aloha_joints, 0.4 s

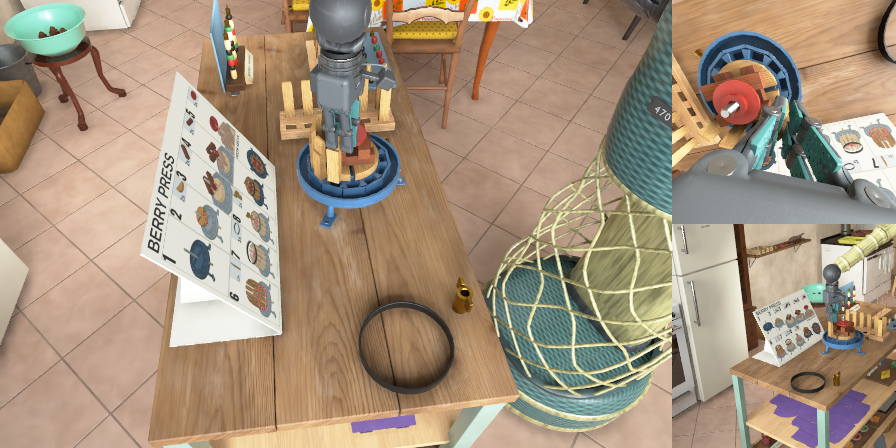R joints 129 38 44 110 -65 -65 -84, 703 -187 198, 0 -1 -100, 67 74 -1, 8. Torso joints 646. Base. Camera 908 414 726, -19 -61 -77, -95 32 -1
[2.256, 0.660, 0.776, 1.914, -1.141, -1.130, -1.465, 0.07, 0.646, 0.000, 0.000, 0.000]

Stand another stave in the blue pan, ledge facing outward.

[2.250, 0.662, 0.773, 1.913, -1.143, -1.123, -1.467, 0.00, 0.646, 0.000, 0.000, 0.000]
